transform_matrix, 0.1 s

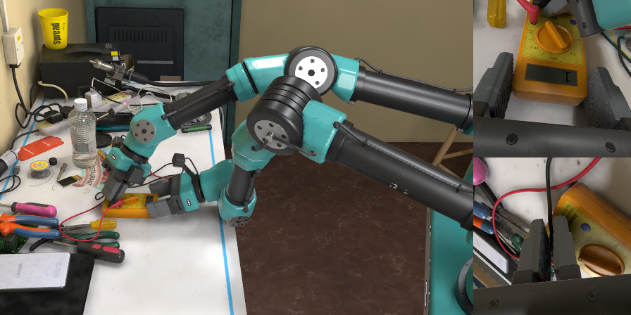R 878 23 796, 38 42 -82, -50 -66 -57, 8. L 781 -7 780, 90 29 -32, 30 -95 0, 69. Camera 305 1140 1636, 21 -84 -51, -96 -27 5
right matrix: 0.779 -0.499 0.379 0.878 -0.626 -0.657 0.422 0.023 0.039 -0.566 -0.824 0.796; gripper: 0.008
left matrix: 0.309 0.301 0.902 0.781 0.095 -0.954 0.286 -0.007 0.946 -0.002 -0.324 0.780; gripper: 0.069

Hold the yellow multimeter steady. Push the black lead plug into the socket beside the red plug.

right matrix: 0.780 -0.499 0.378 0.878 -0.625 -0.656 0.423 0.023 0.037 -0.566 -0.824 0.797; gripper: 0.018
left matrix: 0.310 0.303 0.901 0.782 0.097 -0.953 0.287 -0.006 0.946 -0.001 -0.324 0.780; gripper: 0.056
